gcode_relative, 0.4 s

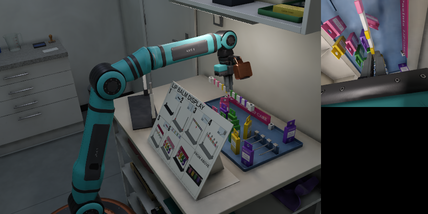R 794 -148 177, -4 -20 -98, 98 -22 0, 5. Base. Camera -134 -1032 809, 46 74 -49, 82 -56 -8

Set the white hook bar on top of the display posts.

G91 G1 X-47.3 Y82.7 Z23.0 A-0.1 B0.1 C-1.8 S0.1
